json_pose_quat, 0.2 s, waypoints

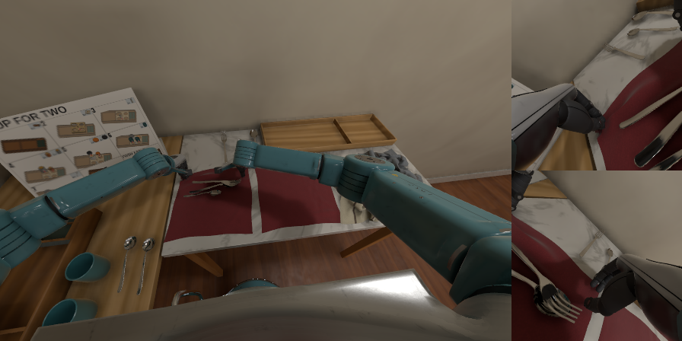R 541 -9 866, -2 0 -100, 100 0 -2, 22, tips 15 28 124, 21 66 125, 4 66 125. L 553 215 855, -2 0 -100, -100 0 2, 0, tips 13 -44 124, 19 -51 126, 4 -48 125. Base. Camera 126 -10 1402, 60 -8 -79, -13 -99 0
{"right": {"position": [0.541, -0.009, 0.866], "rotation": [0.009, -0.707, -0.707, 0.007], "gripper": 0.022, "thumb": [0.015, 0.028, 0.124], "index": [0.021, 0.066, 0.125], "middle": [0.004, 0.066, 0.125]}, "left": {"position": [0.553, 0.215, 0.855], "rotation": [0.006, 0.707, -0.707, -0.005], "gripper": 0.000, "thumb": [0.013, -0.044, 0.124], "index": [0.019, -0.051, 0.126], "middle": [0.004, -0.048, 0.125]}, "base": [0.000, 0.000, 0.000]}

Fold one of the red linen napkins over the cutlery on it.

{"right": {"position": [0.541, -0.011, 0.868], "rotation": [0.011, -0.707, -0.707, 0.009], "gripper": 0.029, "thumb": [0.015, 0.024, 0.124], "index": [0.021, 0.070, 0.126], "middle": [0.004, 0.070, 0.125]}, "left": {"position": [0.553, 0.216, 0.853], "rotation": [0.006, 0.708, -0.706, -0.007], "thumb": [0.018, -0.071, 0.112], "index": [0.019, -0.033, 0.117], "middle": [0.005, -0.041, 0.121]}}
